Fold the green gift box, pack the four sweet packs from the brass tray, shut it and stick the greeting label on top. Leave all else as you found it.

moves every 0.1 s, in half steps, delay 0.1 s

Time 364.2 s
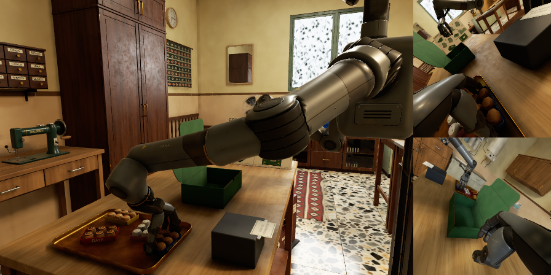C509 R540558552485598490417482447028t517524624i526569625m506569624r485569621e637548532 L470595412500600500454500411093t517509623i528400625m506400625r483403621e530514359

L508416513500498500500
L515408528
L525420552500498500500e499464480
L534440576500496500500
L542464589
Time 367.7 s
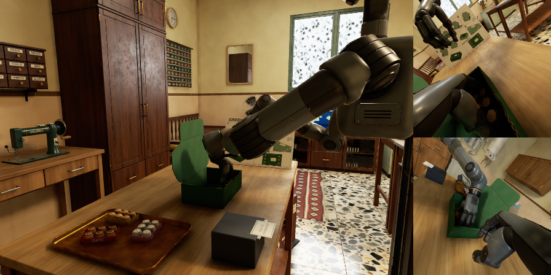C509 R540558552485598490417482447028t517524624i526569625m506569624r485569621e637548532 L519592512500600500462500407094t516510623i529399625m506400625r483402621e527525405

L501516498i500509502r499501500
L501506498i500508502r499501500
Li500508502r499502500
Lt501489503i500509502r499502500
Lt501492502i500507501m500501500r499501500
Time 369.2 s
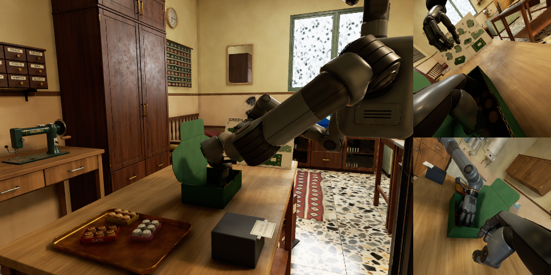C509 R540558553485598490417482447028t517524624i526569625m506569624r485569621e637548532 L519592512505599513463514408096t517512622i529396624m506396625r482397621e529528401

L501484506535500485500t501500500i500501500m500501500r500501500
L505486511535500485500t500501500i500497499m500498500r500499500
L505488511532500486500r500499500
L503484507525500489500t500501500r500499500
L497466493503500500500e487486484
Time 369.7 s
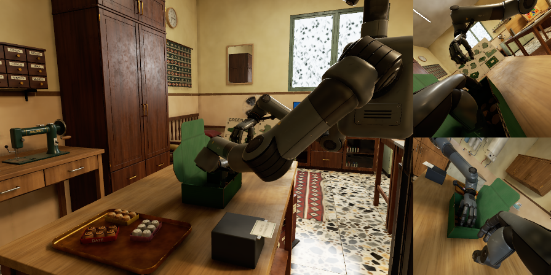C509 R540558552485598490417482447028t517524624i526569625m506569624r485569621e637548532 L520588514517589543467546418096t517511623i529396624m506395625r482395621e535535396

L491444479476500510500
L485426465461500517500
L482426456460500515500
L470446435473498510500
L457476415488498504500
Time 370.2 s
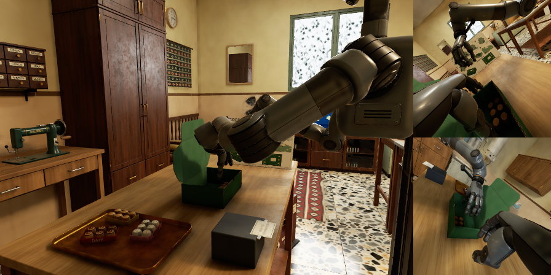C509 R540558553485598490417482447028t517524624i526569625m506569624r485569621e637548532 L517572505508597521463523410096t517511622i529396624m506395625r482395621e525523390

L452492405496498502500
L452492405
L451492406497498500500
L452492409e507472441
L450494411496498502500
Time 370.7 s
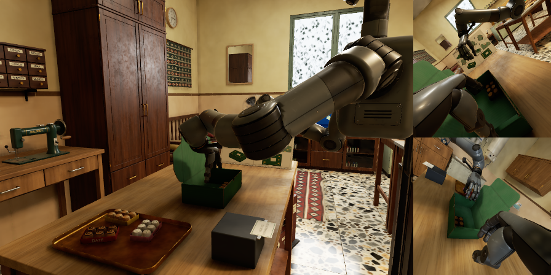C509 R540558552485598490417482447028t517524624i526569625m506569624r485569621e637548532 L503569480506598518465519408096t517511622i529396624m506395625r482395621e526517372

L448496411496496502500
L443498411494496501500
L438500414493496503500
L434506421495494504500
L428510425494492505500
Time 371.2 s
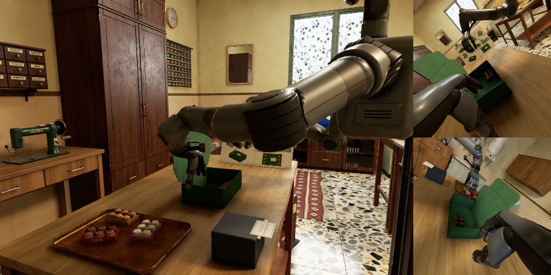C509 R540557552485598490417482447028t517524624i526569625m506569624r485569621e637548532 L488569456503599514468514406096t517511622i529396624m506395625r482395621e529511359

L425512430491492506500e495486497
L423514433491492506500e491488506
L422518437491492506500e488492514
L420518440491490506500
L423518443490490507500
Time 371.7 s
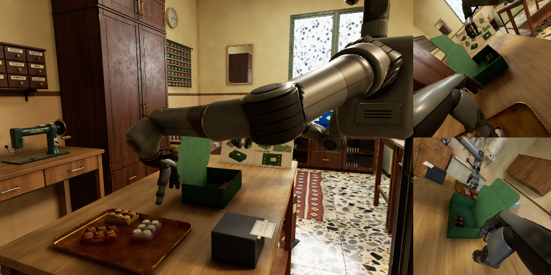C509 R540558552485598490417482447028t517524624i526569625m506569624r485569621e637548532 L467573438497600507474506404096t517511622i529396624m506395625r482395621e528508359

L431516449491492506500
L456510466494494505500
L479504485
L493500495
hold
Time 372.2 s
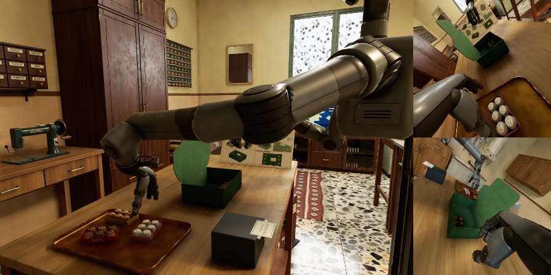C509 R540558552485598490417482447028t517524624i526569625m506569624r485569621e637548532 L454576428493600502480500402096t517511622i529396624m506395625r482395621e525509364

hold
hold
L504538501t500501500i500499500m500499500r500499500
L509572501t500503499i500497499m500497500r500497499
L510578503
L504562501500502500500
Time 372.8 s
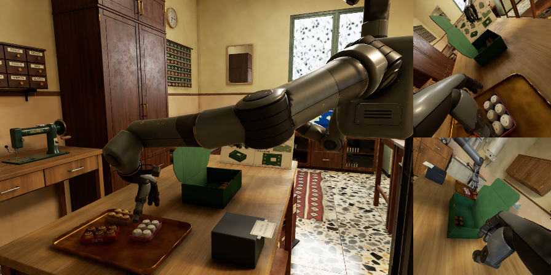C509 R541558552485598490417482447028t517524624i526569625m506569624r485569621e637548532 L455584428493600502480500402096t517512622i529395624m506394625r482394621e526512366

L502550501
L502538501
L502522501
hold
hold
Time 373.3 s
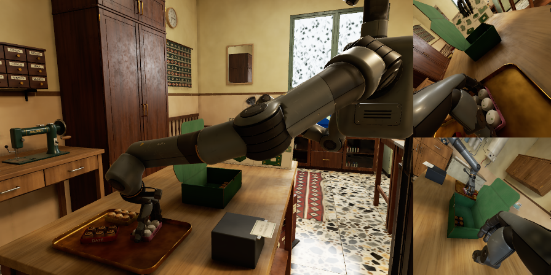C509 R540558552485598490417482447028t517524624i526569625m506569624r485569621e637548532 L456596429493600502479500402096t517514621i529393623m506392625r482392620e526517371

Lt500499500i500504501m500503500r500502501
Li499506502m500506500r501507501
Li500504501r501509501
Lt500498501i500497499m500505500r500505500
Lt500513494i500503501m500500501r500505500
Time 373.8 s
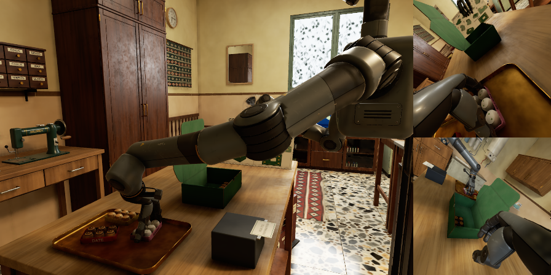C509 R540558552485598490417482447028t517524624i526569625m506569624r485569621e637548532 L456596429493600502479500402096t517515621i529396624m506398624r483400621e526517371

Lt500510495i499506502m500501500
Lt500502499i499511502m500505500r500501500
Lt500490503i499513501m500509500r501509500
Lt500489504i499511500m500508500
Lt500494502i500506500m500504500
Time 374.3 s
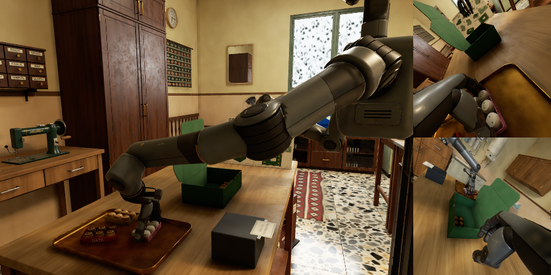C509 R541558552485598490417482447028t517524624i526569625m506569624r485569621e637548532 L456596429493600502479500402096t517520618i528406625m506405625r483406621e526517371

Lt500493503m500501500r500501500
Lt500495503i500503500
Lt500499501i500501500
L498500499t500501499i500499500m500499500r500500501
L500498497503500500500t500502497r500499500
L499498494506500499500i500499500m500498500r500499500
L499500492
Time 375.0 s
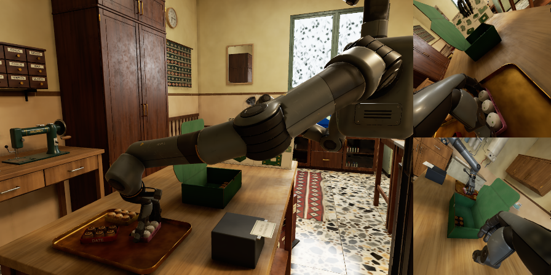C509 R540558552485598490417482447028t517524624i526569625m506569624r485569621e637548532 L456596428493600502479501402096t517521617i528405625m506405625r483406621e526517371

L499500492
L499502494
L499504494
L500508497
L500512497i500501501
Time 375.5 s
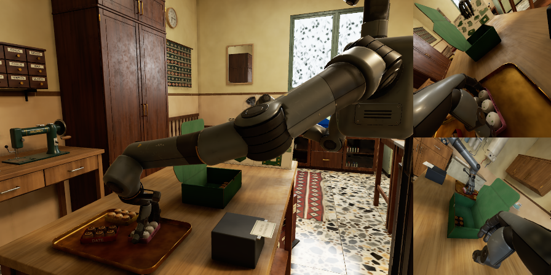C509 R540558552485598490417482447028t517524624i526569625m506569624r485569621e637548532 L456596427493600504479502402096t517522615i528404625m506404625r483404621e526517370

L500514497
L500516497
hold
Lt501497501
hold
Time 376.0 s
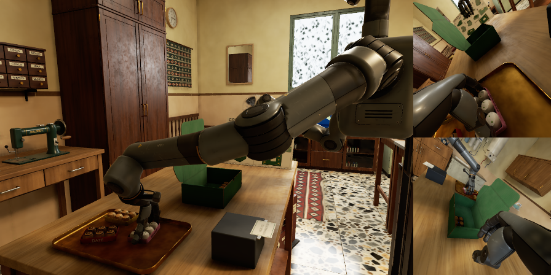C509 R541557552485598490417482447028t517524624i526569625m506569624r485569621e637548532 L455596427493600504479502402096t516523614i528404625m506404625r483405621e526518371

Li500502500
L500510497t501498501i500501500m500499500r500499500
L500484497r500498500e500486483
L500452497
L493426495500498500500t500500501i500500501m500499500
L493422493497498500500i500498500
L495446494t500504499i501492499m500493500r499494500
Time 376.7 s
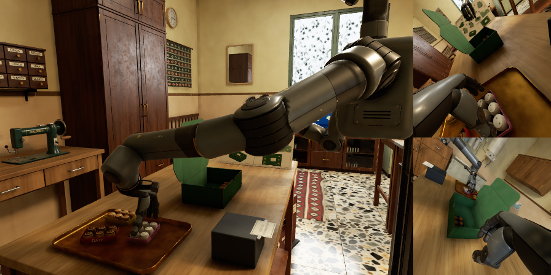C509 R540558552485598490417482447028t517524624i526569625m506569624r485569621e637549532 L455588426493600503479502402096t517521615i528404626m506403625r483403621e526513366

L496474499497500500500t500506499i501487496m500488499r499489499
L497492500i501487495m500486496r499486497
L498498499500500500500t500503500
Lt500500501
Lt500498501r500498499
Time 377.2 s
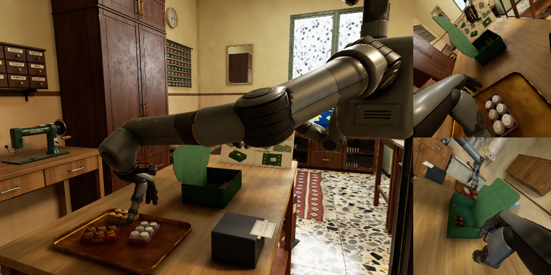C509 R540558552485598490417482447028t517524624i526569625m506569624r485569621e637548532 L454580425493600501480500402096t517527615i530390621m506388622r482389619e526510364

Lt500496501
Lt500497500
L503520502t500493503i500502501m500502502r500502501
L508552503503504500500
L509566501m500502501
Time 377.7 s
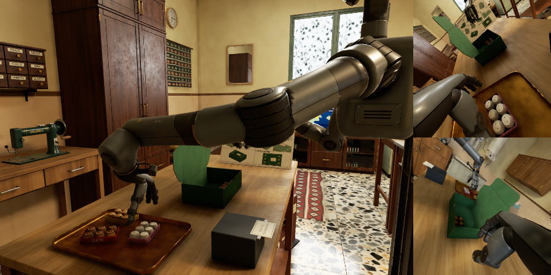C509 R540558552485598490417482447028t517524624i526569625m506569624r485569621e637548532 L454581425493600501480500402096t517521618i530389621m506387621r481387618e526510364

L504558501503502500500
L500544500
L500540500
L500530500
L500514500
